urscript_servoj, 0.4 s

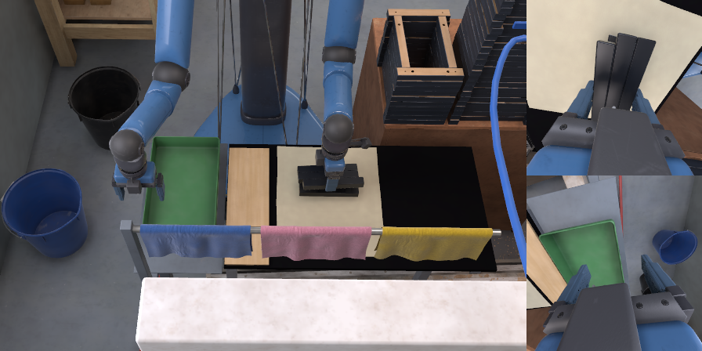R joints 13 24 91 0 -115 -13, 550 -322 143, 0 0 -100, 0 -100 0, 94. L joints -5 2 107 0 -109 -81, 441 183 67, 0 0 -100, -100 -6 0, 68. Torso joints 560. Base. Camera 1361 -18 1542, -53 1 -85, 0 100 1
servoj([0.2219, 0.4104, 1.5967, 0.0000, -2.0073, -0.2218]) # right
rq_move(0) # right
servoj([-0.0905, 0.0340, 1.8663, -0.0007, -1.8971, -1.4171]) # left
rq_move(72) # left
set_torso([0.560])
set_base([0.000, 0.000, 0.0000])

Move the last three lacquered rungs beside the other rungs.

servoj([-0.0767, 0.0132, 1.8393, 0.0006, -1.8510, -1.4955]) # left
rq_move(120) # left
set_base([0.000, 0.000, -0.0001])
